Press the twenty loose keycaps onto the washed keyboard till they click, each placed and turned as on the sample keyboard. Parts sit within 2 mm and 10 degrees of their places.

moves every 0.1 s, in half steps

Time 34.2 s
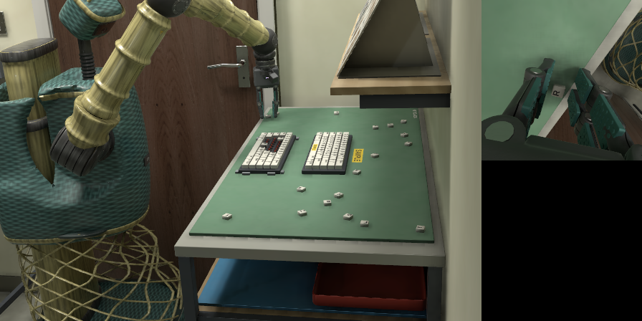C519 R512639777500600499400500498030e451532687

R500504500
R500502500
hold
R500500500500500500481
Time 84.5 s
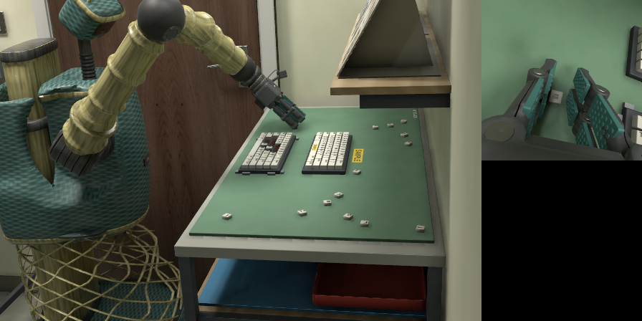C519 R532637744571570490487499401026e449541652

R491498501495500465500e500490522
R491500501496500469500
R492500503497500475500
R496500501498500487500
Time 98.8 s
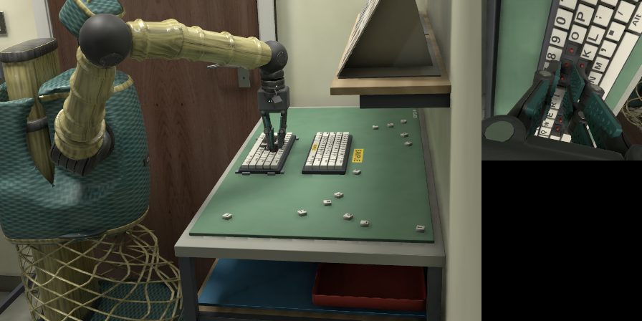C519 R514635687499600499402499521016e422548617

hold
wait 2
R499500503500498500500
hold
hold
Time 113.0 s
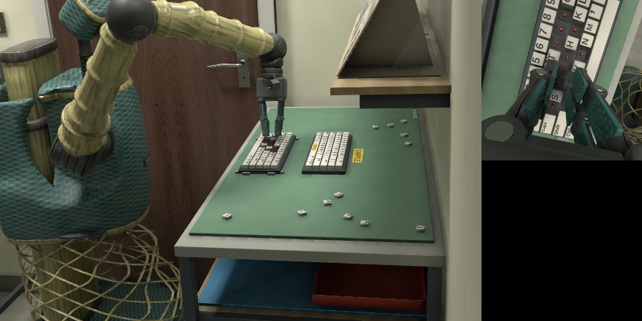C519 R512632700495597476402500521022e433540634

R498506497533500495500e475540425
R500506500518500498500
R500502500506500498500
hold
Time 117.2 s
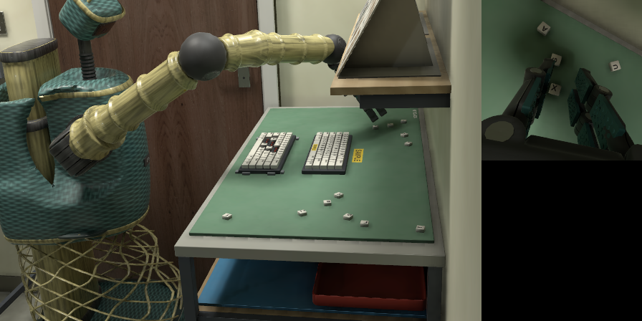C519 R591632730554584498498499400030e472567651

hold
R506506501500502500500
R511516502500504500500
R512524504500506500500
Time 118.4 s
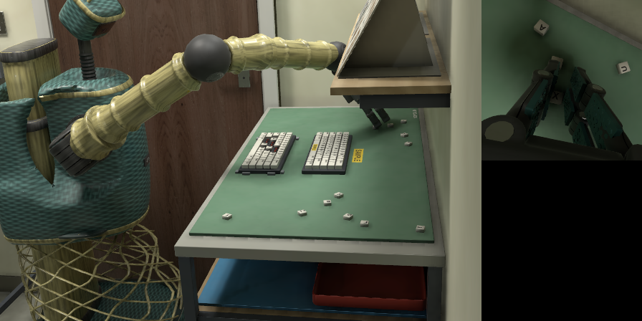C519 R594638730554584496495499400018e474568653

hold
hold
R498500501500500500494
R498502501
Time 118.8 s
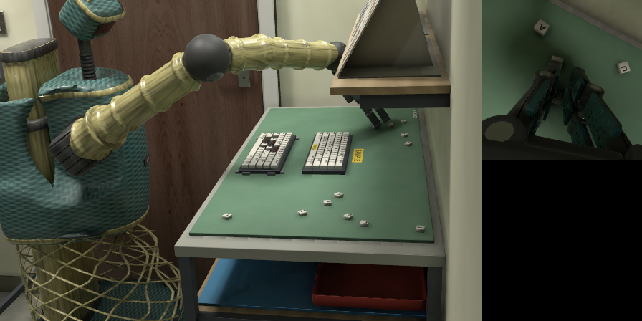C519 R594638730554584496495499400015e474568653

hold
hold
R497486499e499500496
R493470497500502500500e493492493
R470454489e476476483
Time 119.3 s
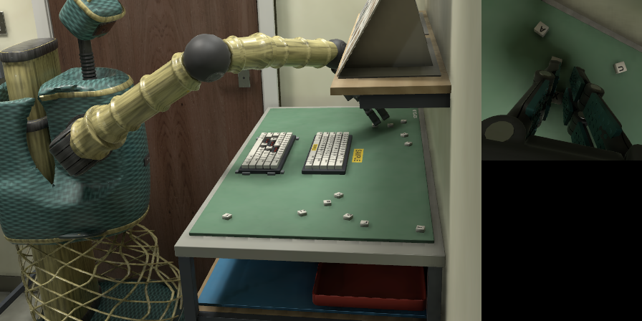C519 R594636730554584496495499400015e474568653

R441448482500504500500e457464466
R415450471500504500500e440456452
R399458465500506500500e431456443
R390474464501506502500e429464439
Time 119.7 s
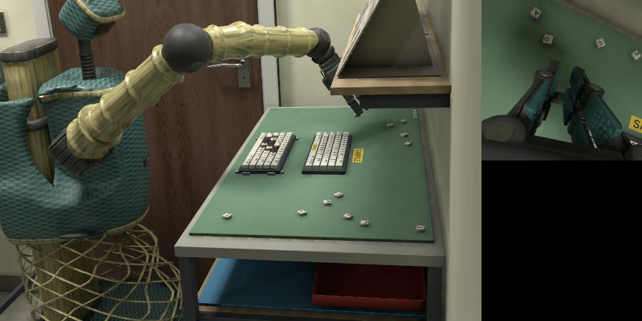C519 R577625724555584494491499400015e461559643

R387486463499506503500e429470439
R387496463499506503500e430476441
R387500463499506503500e431482443
R387500463499506503500e430486444
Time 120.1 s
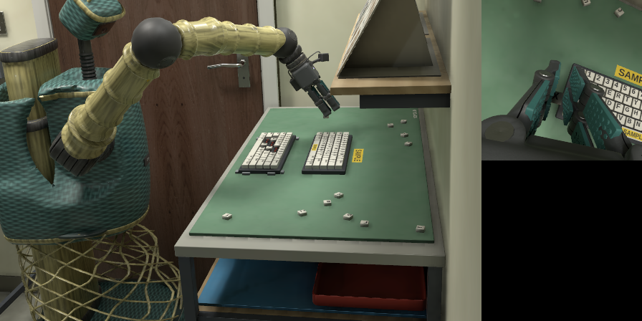C519 R552623717554584492487499401015e446553630

R389502462499506503500e431490446
R389504462499506503500e429494447
R390510464499506503500e430498448
R394520466499506503500e437504451
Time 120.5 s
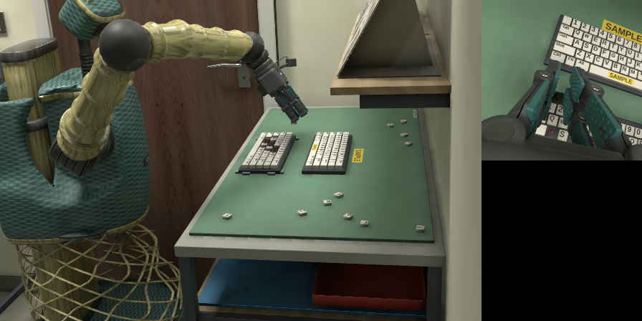C519 R531623710554584490483499401015e430552618

R402528468499506503500e445508455
R424532475499506503500e460510467
R450532484e478510479
R477528494e493508490
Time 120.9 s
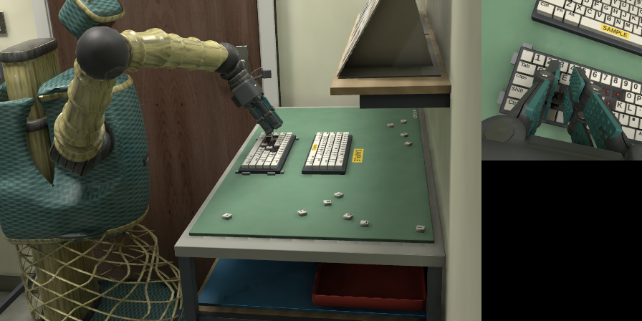C519 R512630703553584488479499402015e421554610

R493520500e503504498
R498514501e506504501
R500508500
hold
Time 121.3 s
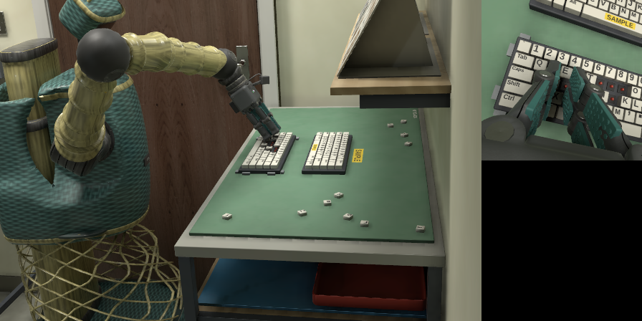C519 R511633703552584488479499402015e421555609

hold
hold
R498500501500500500510
hold
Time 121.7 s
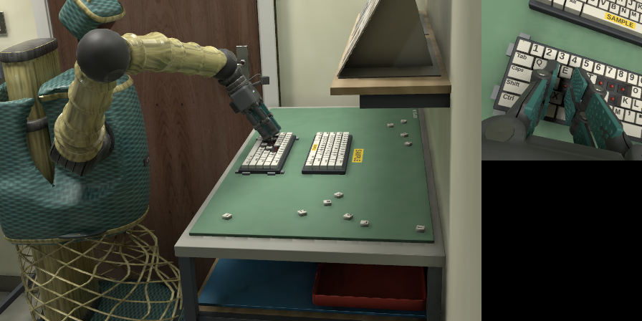C519 R511633703552584488479499402026e421555609

hold
hold
R501496502
R503492501501500504500
R504492499502500518500
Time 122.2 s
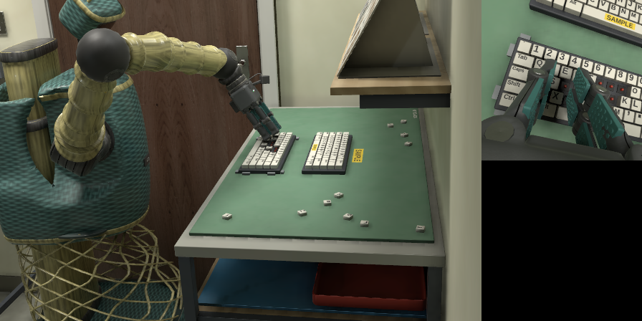C519 R511632703551585488479499402026e421555610

R509496499508502536496
R510502500510500549500e539518507
R510508500510500554500e553526510
R509510499510500546504
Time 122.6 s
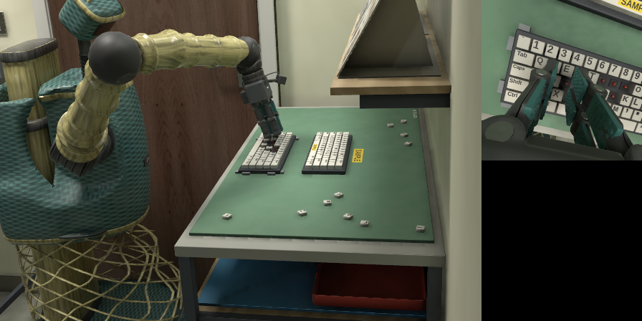C519 R513633703521597494479499402022e429558611

R504508499507500532500
R500504500504500517500
hold
hold
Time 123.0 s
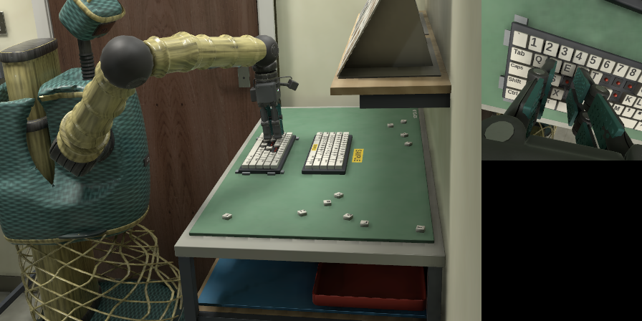C519 R513634703506600498479500402026e433560612

hold
hold
hold
R501500502500500500474
hold
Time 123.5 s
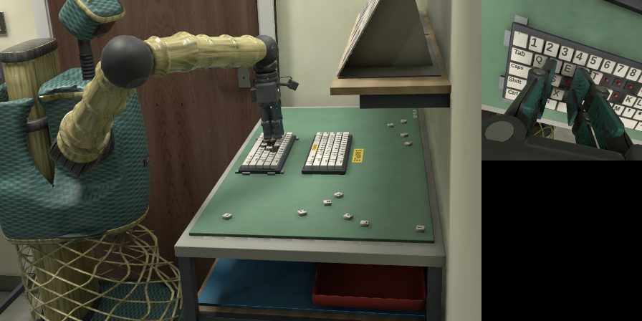C519 R513634703506600498479500402025e433560612

hold
hold
hold
hold
R500504500
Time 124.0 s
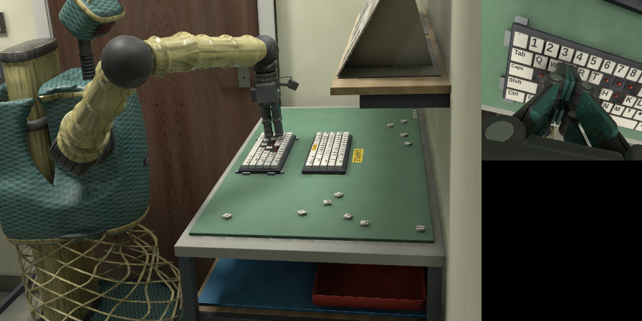C519 R513634703506600498479500402000e433560612

R500510500
R500516500
R498520501
R498524501
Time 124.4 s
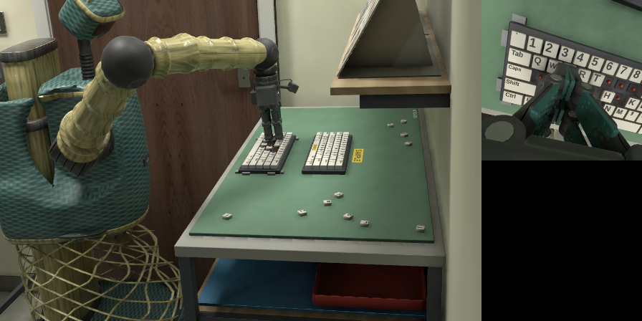C519 R513636703506600498479500402000e433560612

R500534500498500501500e511512498
R500536500
hold
hold
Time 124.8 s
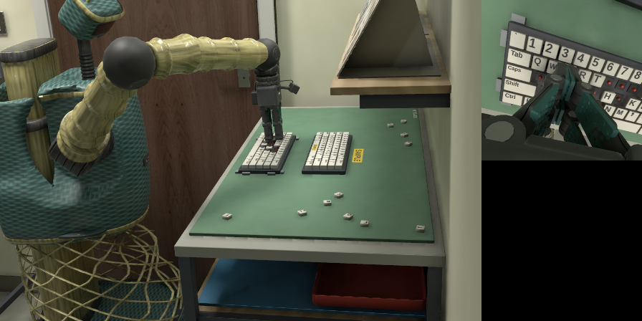C519 R513636703505600498479499402000e434561612

R500504500
R501472497498500497524e488490501
R505450487499504496500e479488495
R510442469498508494500e472490488
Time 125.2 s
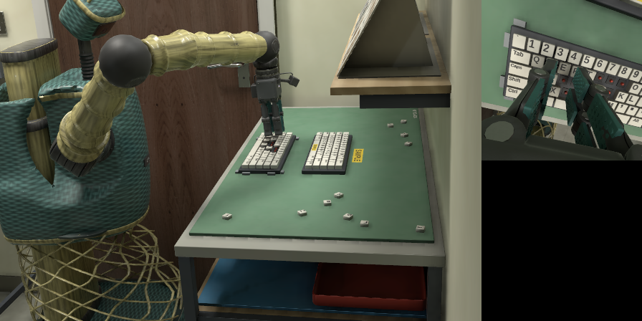C519 R514631701506600498478499402024e432560612

R522456436497512492500e466500475
R532470410498516489500e461512464
R538482393498520489500e458518461
R538492389495520489500e462522463
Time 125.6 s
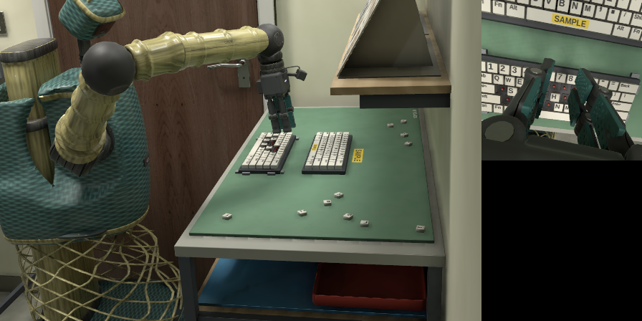C519 R520624684512599495467499406030e424562605

R539498388495520489500e466524465
R538498386495520489500e468522468
R538498386492522488500e474522472
R539498388492522488500e479520476
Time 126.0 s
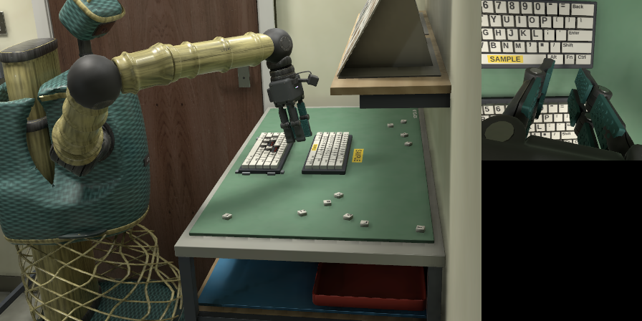C519 R529623656519597488451499413030e417567598

R539498388493520490500e481518479
R539498388493520490500e486518483
R539500388490520490500e488516486
R540500390490520490500e492514488
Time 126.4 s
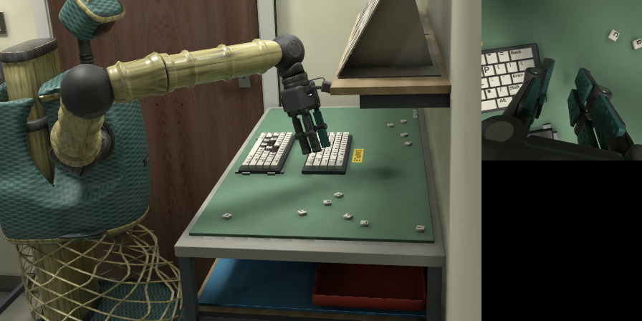C519 R537623631524595480439499421030e414571594

R538510389490522490500e498516489
R538524389490522490500e502520489
R536538400492520491500e506520491
R530538414493516493500e510518493
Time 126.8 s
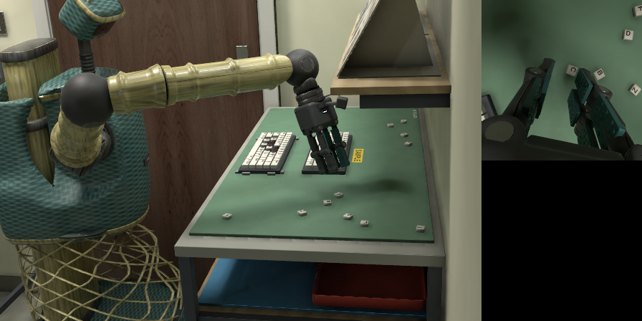C519 R545629609526592472427499431030e414575592

R521528439492512496500e507514495
R513518467495508496500
R505508487
hold
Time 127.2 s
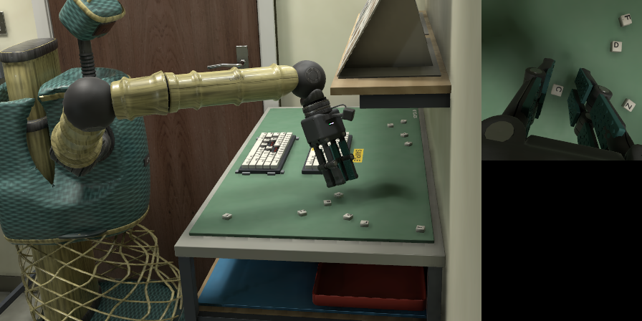C519 R547632601526591468424499435030e415577591

hold
hold
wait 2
R499498503
R501498504
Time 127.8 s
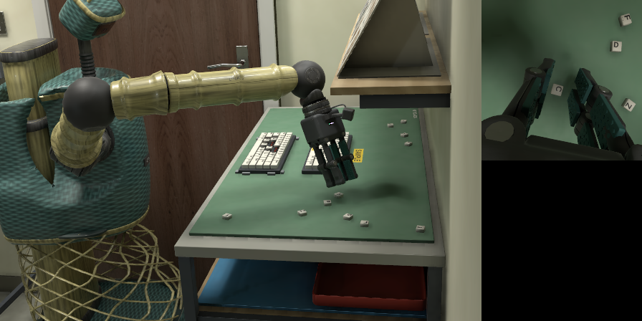C519 R547632602526591468424499435030e415577591

hold
hold
hold
R503506498
R505514494499498498500
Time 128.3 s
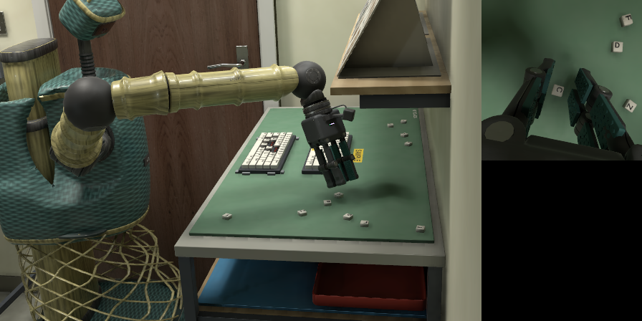C519 R547632602526591468424499435030e415577591

R505522494
R504524495500498500500
R503518498
R501510502500498500500
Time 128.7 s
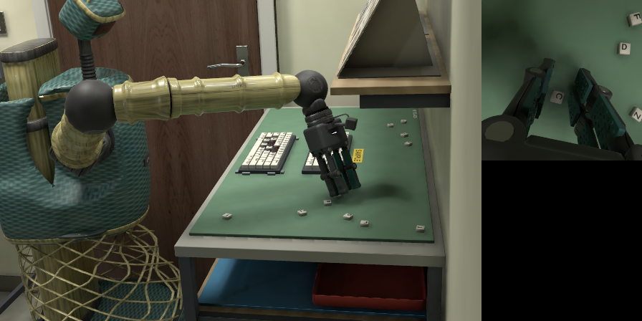C519 R548638600527591468425499434030e416579591

hold
hold
R500498500500500500481
hold
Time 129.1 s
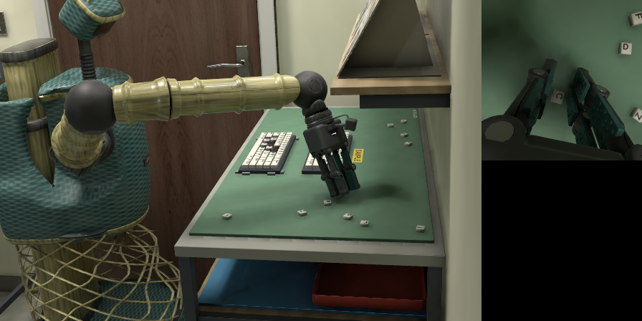C519 R548638600527591468426499433017e416579591

hold
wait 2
R499500503500500500494
hold
hold
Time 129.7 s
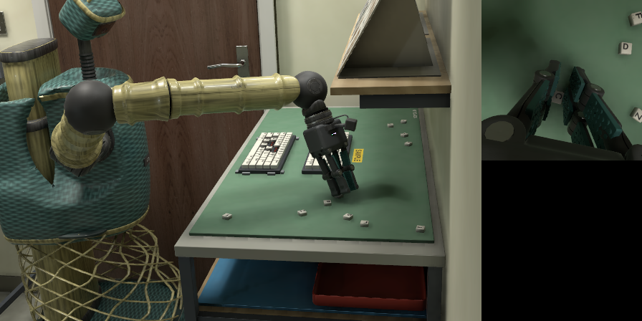C519 R548638600527591468426499433015e416579591

R499486503
R498468508500496500500
R490452531499480498500e484498494
R481448557498462501500
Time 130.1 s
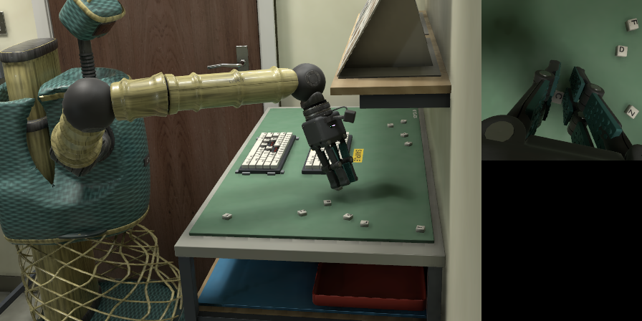C519 R548632603529591470430499429015e414578590

R471450578500448500500
R466454599500440500500
R462468607500436500500e469514483
R461482609501436502500e479520483
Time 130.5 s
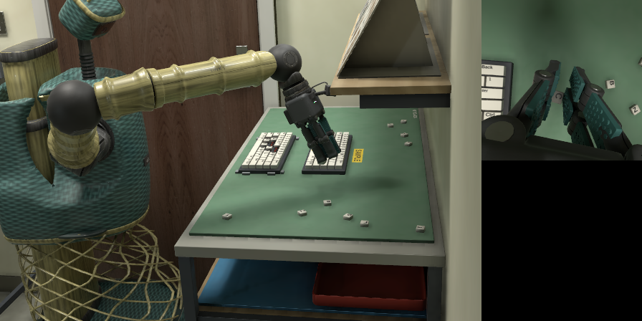C519 R542623620538591482460498408015e407579588

R460496608501436502500e481522484
R458498609501434502500e486518487
R457500610503434501500e494516492
R458500609503434501500e501512494
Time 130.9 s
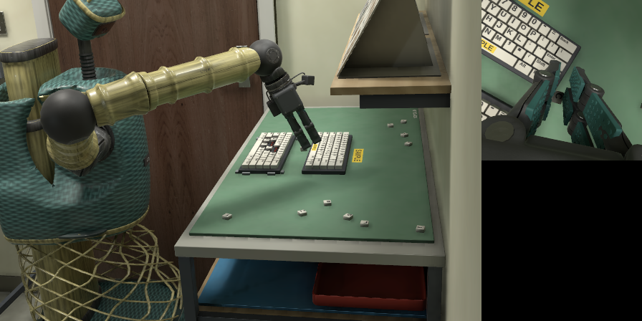C519 R532622646541591504513498401015e404582585

R458502609501434502500e509508499
R454502609501434502500e516506501
R454500609501436502500e521502505
R454500609501436502500e527500508
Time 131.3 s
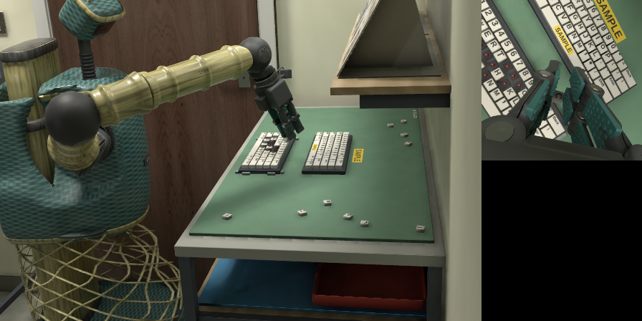C519 R523622669534591523558499418015e407583586

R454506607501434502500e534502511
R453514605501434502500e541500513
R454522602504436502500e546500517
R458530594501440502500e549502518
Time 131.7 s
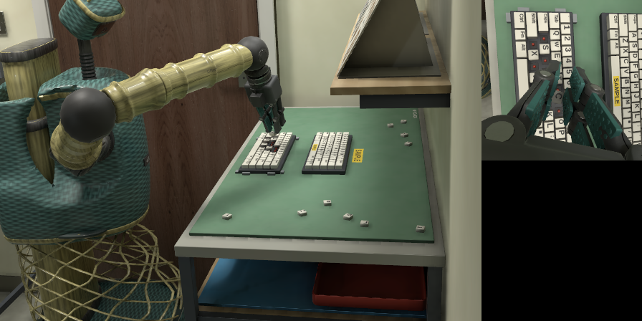C519 R514624689521591535586499449015e415582589

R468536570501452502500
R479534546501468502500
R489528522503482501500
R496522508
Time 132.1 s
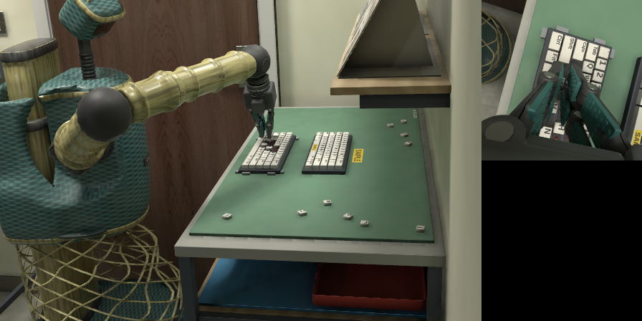C519 R508631703508591540598500479010e422584591

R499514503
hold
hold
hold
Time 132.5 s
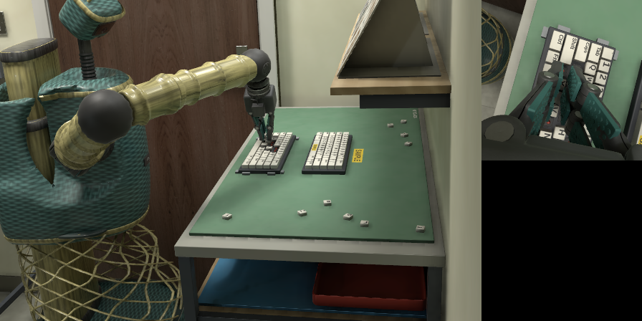C519 R508633703508591541598500479010e422584591

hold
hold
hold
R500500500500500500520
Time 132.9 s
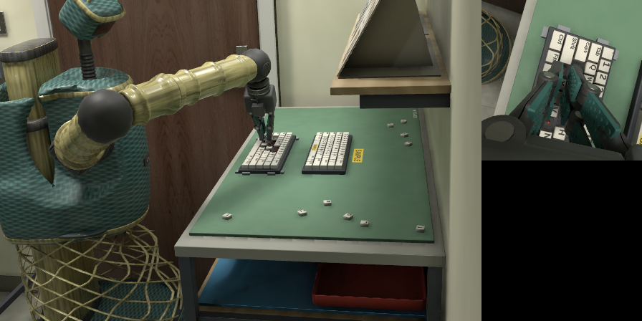C519 R508633703508591541598500479010e422584591

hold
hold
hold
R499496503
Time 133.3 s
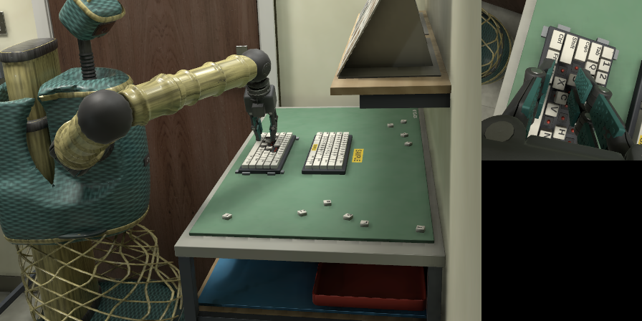C519 R508633703508591541598500479030e422584590

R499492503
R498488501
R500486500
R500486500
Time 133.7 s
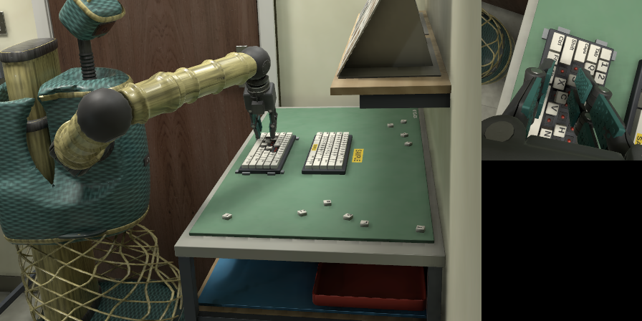C519 R508632703508591541598501479030e422584591

hold
hold
hold
hold
R502500503496514501500
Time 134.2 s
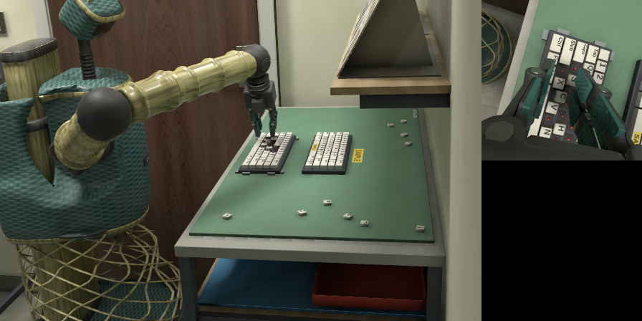C519 R508630703508591541598501479030e421583591

R504500502492530503500
R507500503487554506500
R512502499482576510500e499432537
R513502498482586512500e506422551
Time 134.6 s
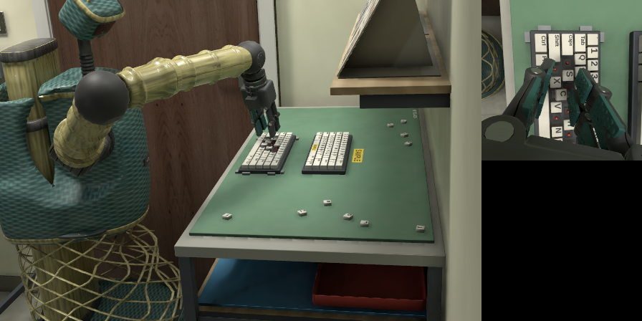C519 R510631703517595528583501444030e421573596

R512502496481588515500e510418561
R510502490484588519500e514420566
R509504489489588520500e515428565
R508506487493588522500e516442559
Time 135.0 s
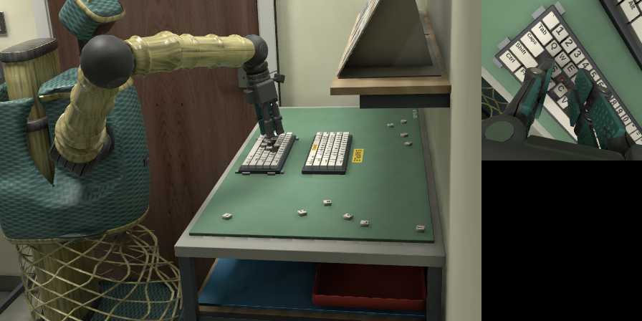C519 R512631701515599505531500405030e424557609

R505508487496582522500e515456550
R502510489499564516500e511472536
R502510492500544510496e506484520
R499508496499522506500
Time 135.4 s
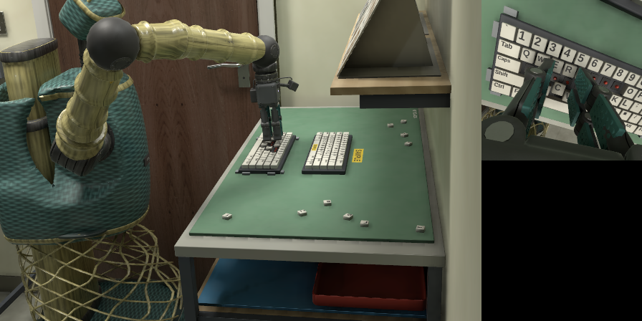C519 R513633698504600499485499401030e426550617

R500504500499508503500
hold
R500500500
hold
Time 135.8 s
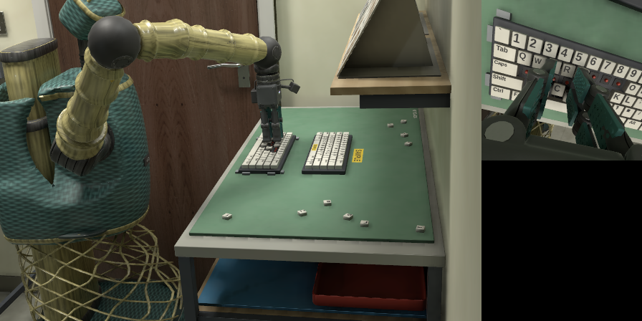C519 R513634698502600498479499402026e426550618

hold
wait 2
R499504503
R499506503
R499506503
